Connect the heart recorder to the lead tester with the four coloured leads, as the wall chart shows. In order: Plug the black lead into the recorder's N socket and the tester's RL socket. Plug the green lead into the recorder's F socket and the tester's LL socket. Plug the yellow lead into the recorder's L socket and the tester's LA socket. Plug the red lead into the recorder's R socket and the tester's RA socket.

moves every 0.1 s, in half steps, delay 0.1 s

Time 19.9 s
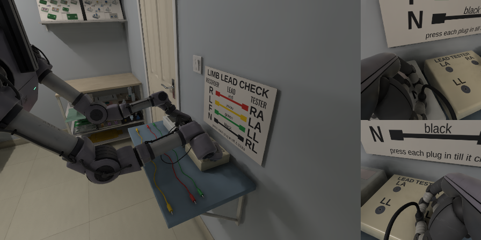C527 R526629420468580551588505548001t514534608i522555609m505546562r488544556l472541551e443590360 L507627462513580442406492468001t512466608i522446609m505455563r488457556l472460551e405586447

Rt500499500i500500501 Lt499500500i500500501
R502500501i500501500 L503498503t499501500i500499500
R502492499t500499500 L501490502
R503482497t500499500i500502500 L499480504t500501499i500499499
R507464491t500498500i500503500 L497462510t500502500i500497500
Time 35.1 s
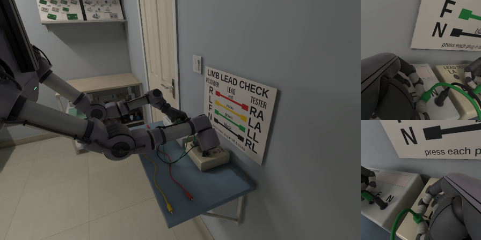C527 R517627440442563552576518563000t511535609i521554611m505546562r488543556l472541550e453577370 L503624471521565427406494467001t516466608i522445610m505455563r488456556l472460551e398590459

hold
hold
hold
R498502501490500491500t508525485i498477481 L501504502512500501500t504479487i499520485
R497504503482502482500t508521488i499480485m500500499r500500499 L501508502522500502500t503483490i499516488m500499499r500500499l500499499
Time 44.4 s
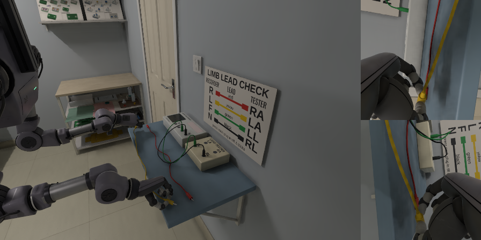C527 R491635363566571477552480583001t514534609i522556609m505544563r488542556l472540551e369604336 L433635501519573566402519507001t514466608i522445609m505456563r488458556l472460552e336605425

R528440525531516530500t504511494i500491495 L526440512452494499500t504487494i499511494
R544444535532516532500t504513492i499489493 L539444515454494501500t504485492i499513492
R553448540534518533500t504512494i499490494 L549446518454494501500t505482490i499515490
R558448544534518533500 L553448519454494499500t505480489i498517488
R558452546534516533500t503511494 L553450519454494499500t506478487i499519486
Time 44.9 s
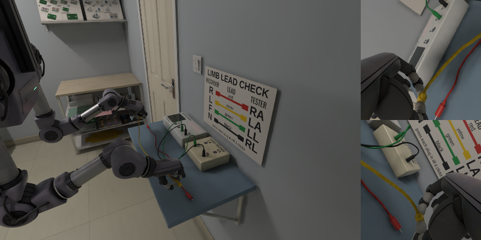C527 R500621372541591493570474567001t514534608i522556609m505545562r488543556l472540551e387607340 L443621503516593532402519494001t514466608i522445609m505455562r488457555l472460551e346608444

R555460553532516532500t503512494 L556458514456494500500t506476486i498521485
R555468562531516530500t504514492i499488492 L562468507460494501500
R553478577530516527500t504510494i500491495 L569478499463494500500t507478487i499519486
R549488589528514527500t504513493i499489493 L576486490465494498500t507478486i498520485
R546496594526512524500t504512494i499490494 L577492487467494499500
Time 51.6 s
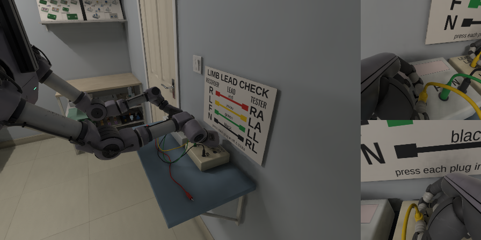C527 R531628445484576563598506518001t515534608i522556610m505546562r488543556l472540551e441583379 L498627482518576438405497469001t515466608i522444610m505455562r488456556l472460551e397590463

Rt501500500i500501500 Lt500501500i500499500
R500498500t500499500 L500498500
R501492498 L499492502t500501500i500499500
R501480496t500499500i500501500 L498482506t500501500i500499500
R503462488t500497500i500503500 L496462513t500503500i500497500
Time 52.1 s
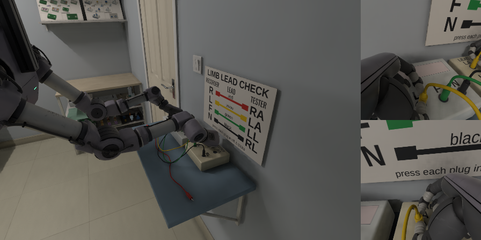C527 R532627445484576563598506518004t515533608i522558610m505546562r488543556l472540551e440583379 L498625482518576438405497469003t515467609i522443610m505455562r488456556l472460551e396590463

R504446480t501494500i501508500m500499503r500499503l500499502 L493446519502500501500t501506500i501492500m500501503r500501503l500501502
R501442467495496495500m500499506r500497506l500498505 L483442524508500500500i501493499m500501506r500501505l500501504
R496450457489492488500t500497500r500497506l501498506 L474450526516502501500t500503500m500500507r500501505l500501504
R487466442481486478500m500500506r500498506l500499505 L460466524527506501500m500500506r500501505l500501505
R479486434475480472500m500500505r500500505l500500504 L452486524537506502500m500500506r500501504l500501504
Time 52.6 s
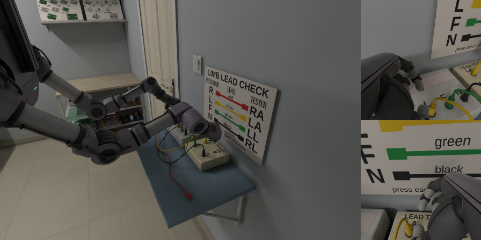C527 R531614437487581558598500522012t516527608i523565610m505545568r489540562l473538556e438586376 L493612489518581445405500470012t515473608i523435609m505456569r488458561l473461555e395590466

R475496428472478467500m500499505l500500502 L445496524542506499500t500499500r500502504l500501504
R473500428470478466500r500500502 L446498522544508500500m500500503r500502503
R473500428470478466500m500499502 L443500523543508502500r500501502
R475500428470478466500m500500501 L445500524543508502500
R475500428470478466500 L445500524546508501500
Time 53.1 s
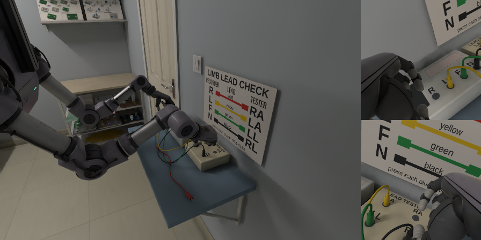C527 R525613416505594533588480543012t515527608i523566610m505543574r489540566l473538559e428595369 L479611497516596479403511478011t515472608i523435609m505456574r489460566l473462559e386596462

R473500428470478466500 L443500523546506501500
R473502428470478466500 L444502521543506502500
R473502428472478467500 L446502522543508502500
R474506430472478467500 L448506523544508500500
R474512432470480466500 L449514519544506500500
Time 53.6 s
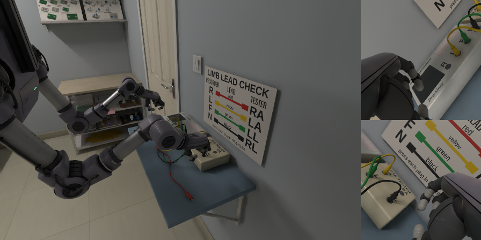C527 R518613396532594509568470567012t515527608i523566610m505544574r489540566l473538559e416603358 L464611505516597519402518491011t515472608i523435609m505456574r489460566l473462559e374603455

R475528441471480465500 L454530516543506502500
R477544450470478466500 L461546514543506502500
R480556455470478466500 L465562513546506501500
R479564457471478465500 L466570509546506501500
R480564459472480467500 L469568508542506499500
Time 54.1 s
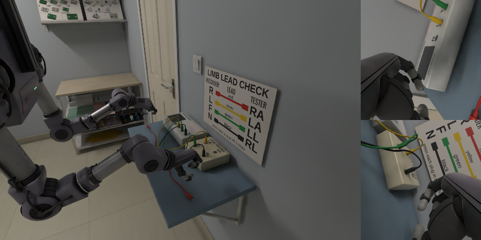C527 R513622381560580494544474586012t515527608i523566610m505544574r489540566l473538559e401607344 L453622511518581555402519504011t515472608i523435609m505456574r489460566l473462559e358607445

R483558464475482470500 L471562508540506499500
R488542476481486478500 L479546507529504500500
R492526485489492487500 L489528503516504501500
R500510494 L497510503508502500500
R501502498499500498500 L499502502
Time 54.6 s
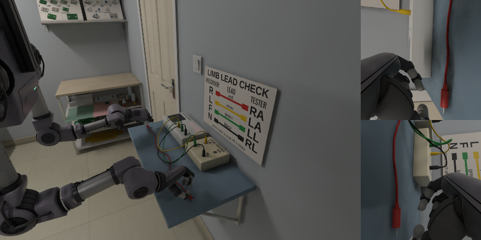C527 R510633374576564490528482594012t515527608i523566610m505544574r489540566l473538559e391608334 L447633513522564573402517514011t515472608i523435609m505456574r489460566l473462559e347608438

R500500500
hold
hold
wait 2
L502500501
hold
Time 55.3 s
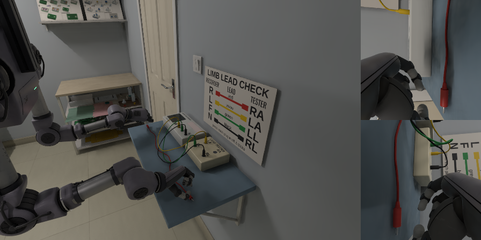C527 R510633373576564489528483594012t515527608i523566610m505544574r489540566l473538559e391608334 L447633513521564574402517514011t515472608i523435609m505456574r489460566l473462559e347608437

hold
hold
R500508500500508500500t500498500i500501499 L502506501500498500500t500502500i500498500
R499518502500518500500t500497500i500503499 L501516502500494500500t500504500i500496500
R499526504500528500500 L503524503500492500500
R497530503500532500500i500502500 L503530503500490500500
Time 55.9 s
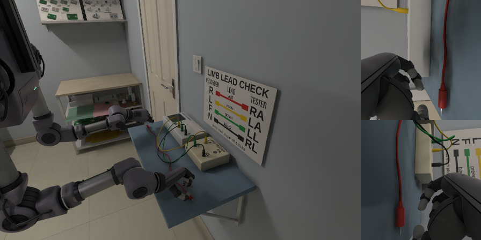C527 R510635373575564484534483592014t515526608i523566609m505544574r489540566l473538559e390608338 L447635513520564574402517512013t515473608i523433609m505456574r489460566l473462559e348608437

R499528504500524500500 L504530501
R499526504500514500500 L502528501501496498500
R500520500 L500522500
R500516500 L500516500500500500500
L500508500
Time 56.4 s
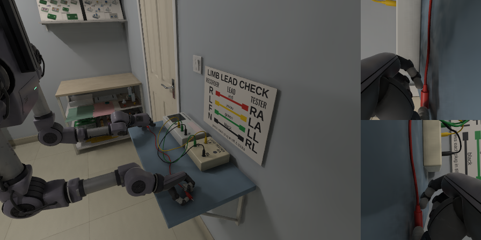C527 R510642374571565472550483585016t515525608i523568609m505544574r489540566l473538559e388607346 L448642514516564575402518506017t515476608i523431609m505456574r489460566l473462559e349608438

Lt501500500
R498506499t502499501
hold
Rt502501501i500499500 Lt502498500i500501500
R499506498500500500500t502504501i500496501 Lt501495500i499505500
hold
R498506499i500495500 Li500505500
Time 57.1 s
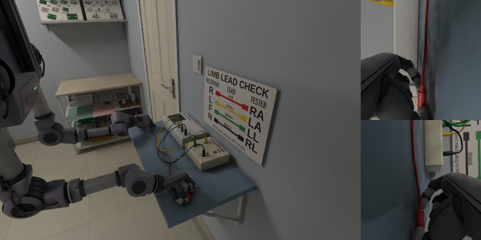C527 R510643374571564471550483585015t514525608i523567609m505544574r489540566l473538559e388607346 L448643514516564575402517507015t514474608i523433609m505456574r489460566l473462559e349608438

Rt501502500i499495500 Li500505500
Rt501502500i500495500 Li500505500
Rt501502500i500495500 Lt501499500i500505500
Rt501503500i500495500 L497504497t500497500i499505500
R496506499t501503500i500495500 Lt500496500i499505500
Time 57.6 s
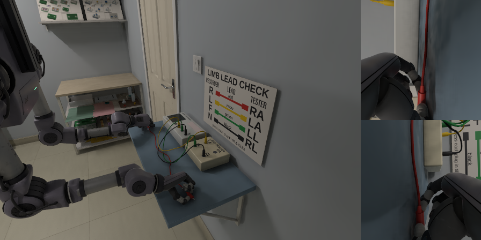C527 R510643374571564472550482585008t515530608i522561610m505544574r489540566l473538559e388607346 L448643514516564575402518506007t515471608i522440609m505456574r489460566l473462559e349608438

R494506498t500504500i499495500 L497504497t500496500i500505500
Rt500501500i500497500 L497504497t500501500i500501500
Rt501507496i499492495m500500499r500500499 L497504495t501492496i499508495m500500499r500500499l500500499
R494506498t503516491i499485489m500500497r500500497l500500498 Lt503483491i499515489m500500497r500500497l500500497
R494502500t504522487i499480485 L499500496t504477487i498520485
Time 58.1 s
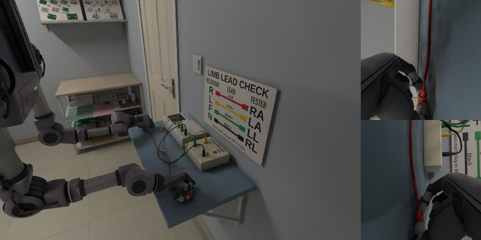C527 R510642374571564472550482585003t515533608i522557609m505544574r489540566l473538559e387607346 L448643513516564575402518506003t515468608i522444609m505456574r489460566l473462559e349608437

R495496503i499482488m500500497r500500497l500500497 L499494496i499518487m500500497r500500497
R495488503t505521489m500500497r500500497 L502488494t505478488i499519488m500500497r500500497l500500498
R496484505t504517492i499485492m500500497l500500498 L504484495t505483491i499515491m500500497l500500498
R499490504t504512494i499489494m500500497r500500497l500500498 L503488497t504488494i499511494m500500497r500500497l500500498
Rt503510495i499491495m500500497r500501497l500500498 Lt504489495i499509494m500500497r500499497l500499498
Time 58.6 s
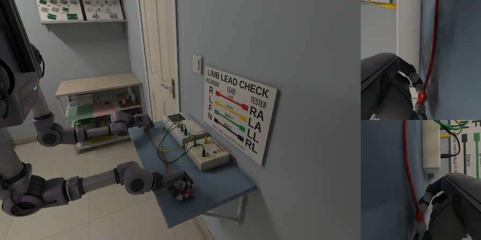C527 R509641375571564471550483585001t514534608i522556609m505544569r489540561l473538556e386607348 L449641512516564575402517506001t513466608i522445609m505456569r489460561l473462555e350608436

Rt504510495m500500497l500501498 Lt504489495m500500497l500499498
Rm500500497r500501497l500501498 Lm500500497r500499497l500499498
R500498500 L500498500
R500492500503502503500m500501498r500501498l500501498 L500494500498500499500m500499498r500499498l500499498
R502484501508504509500 L502486499494498500500
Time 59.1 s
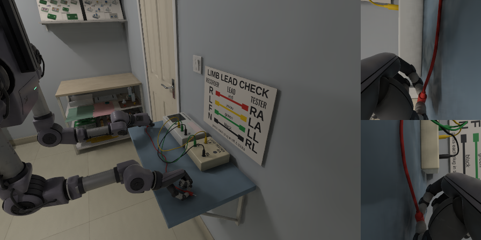C527 R509640375571564471550483585001t514534608i522556609m505544565r488541557l473539553e386607348 L449640512516564575402517506001t514467608i522445609m505456565r488459557l473461552e350608435

R504468499516508517500 L505468495485498500500
R509452498524512524500 L510450493478496498500
R514444502531514530500t503513493i499489493m500500499r500501500l500501500 L514446494471496498500t504486493i499512493m500500499r500499500
R522444504534514533500t503512494i499490494 L518444497466496501500t504489495i499509495l500499500
R533446507534516535500t504514492i499488492 L526446505463494500500t504488494i499510494
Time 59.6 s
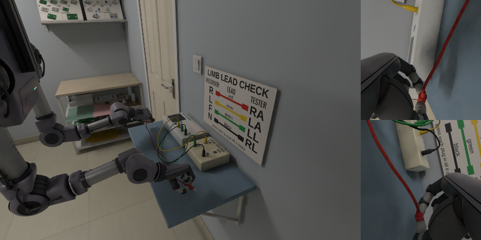C527 R510631375557580479560477577001t514534608i522556609m505545563r488542556l472540551e392607347 L450631510515575565402519501002t514467608i522445609m505455563r488458556l472460551e354607436

R543450510534516535500t505516491i499486491 L530448511457494498500t504485492i499513492
R546452513534516535500t505518489i499484489 L532452513456494500500t505483490i499515490
R544456513536516535500t504516491i499486491l500500499 L530454513456494500500t505481489i499517488
R547458518536516533500t504514493i499488493r500500499 L535456510455494498500t506479488i499518487
R547464526534516533500t505516491i499486491 L540462507453494497500t506476486i499520485
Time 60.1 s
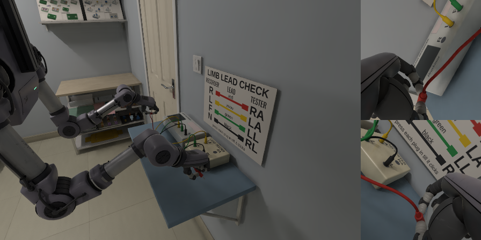C527 R519619379527596502578477559001t514534608i522556609m505545563r488543556l472540551e415605343 L458619511513594533402517489001t514466608i522445609m505455563r488457556l472459551e366605452

R546476544530514532500t505518489i499484489 L549472504452492499500
R548486559529512529500t506521488i499482487 L556480499451492498500t506475485i498522484
R551492571530514527500t505517491i499485491 L564486495449492498500
R549496576530514527500t505516491i499486491 L567490492449492498500
R546500578530514527500t505518489i499484489 L567492490449492498500
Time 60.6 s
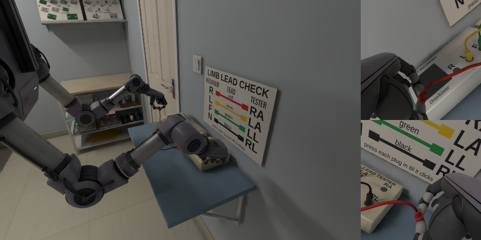C527 R531613392501596529590486542001t514534608i522556609m505545563r488543555l472540550e435597348 L471612509513599490403510476001t513466609i522445610m505455563r488457556l472459551e379597468

R546502573528514527500t506521487i499482487 L565496490451492496500
R538512569528514527500t506523486i498480485r500500501 L558508487453494497500
R527524560526512524500 L546522484457494496500
R513538548525512522500t506525485i498478484 L533536480461494497500t509476484i498523481
R505544535522510519500 L523544479470494498500
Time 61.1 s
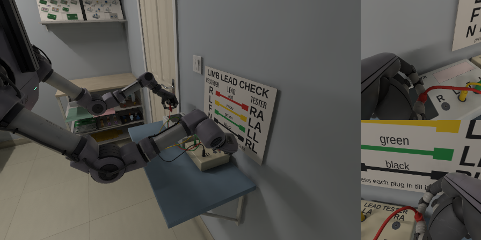C527 R542615412483582554596501528001t514534608i522556609m505545563r488543556l472540550e448586358 L488612504515585449405498468000t512465608i522445611m505455563r488457556l472459551e392587476

R500534521513508512500 L513536485482496499500
R501522511509506507500 L507522490490496499500
R500510506t509522486 L503508497496498499500t509477486i498521483
Rt509518489i499482487m500501499r500500499 L501504498t509482489i499518487m500499499r500500499l500500499
Rt508513493i499486491m500501498r500501498l500501499 Lt508486493i499514491r500499498
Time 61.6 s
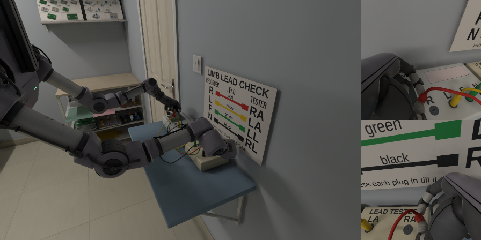C527 R542622419479573565597508523000t512536608i522556610m505545563r488543556l472540550e450584360 L491619500518575436406493466000t512465608i522445611m505455563r488457556l472459551e393586476

Rt507511494i499488492m500501499r500501499 Lt508488494i499512492r500500499
Rl500500501
Rm500499501r500500501 Lt505487493r500500501
hold
hold
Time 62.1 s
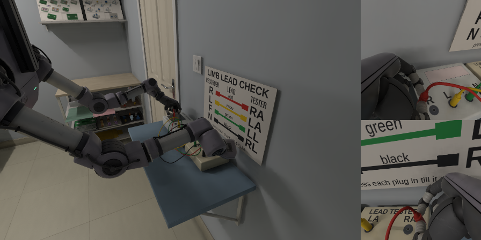C527 R542622419479573565597507523001t515534609i522556610m505546561r488544555l472541551e450585360 L491619500518575436406493466002t516467609i522445610m505454562r488457555l472459550e393586476

R497500510503500503500 L502500492496500499500
R495502519507502504500 L505502483492500498500
R492506527509502505500 L507506475489500495500
R491510531509504507500 L508510473487502494500
R492510527509504507500 L507512477488502497500
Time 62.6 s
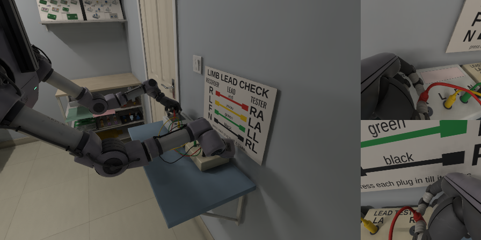C527 R541622422478570568597509523001t515534608i522556610m505545562r488544555l472541551e449584361 L492619496519571432406493466002t516467609i522445610m505454562r488456555l472459550e393587475

R495508519 L506508485492500498500
R498508508502500501500 L502508492
R499510502 L501510498
R500510500 L500510500
R500510500 L500508500
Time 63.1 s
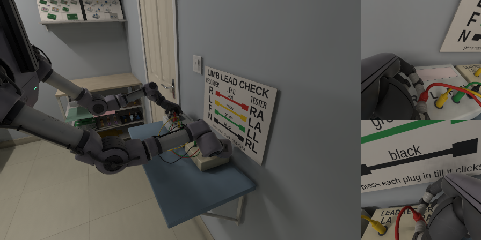C527 R540625426477566571597511521001t515534609i522556610m505545562r488544555l472541551e449584363 L493622492520567428406493467002t516467609i522445610m505454562r488456555l472459550e393587474

R498508499 L498510499
R498508499 L498510499
R498508499t504515493i499486491r500499500 L498506499
Rt504518491i499484489
Rt504520489i499482487 Lt504484491i499514491m500501501l500500501
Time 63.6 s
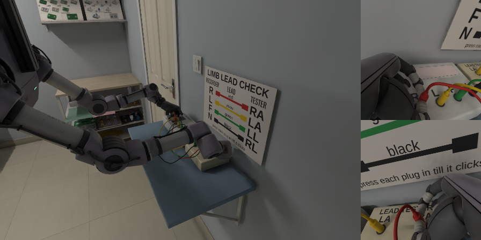C527 R540626427477566571597510521001t516534609i522556610m505545562r488544556l472541551e449584363 L493624492520567428406493467002t516467609i522445610m505454562r488456555l472459550e393587474

Rt504522487i499480485 Lt503485492i499513492
Rt504525484i498478482 L498502499502500501500t504483490i499515490
R500508500491500495500 L500506500508500500500t504481489i499517489
R500512500482500491500 L501510498516500502500t505479487i499519486
R498516499480500490500t505525485 L499516498518500503500t505476485i499520484
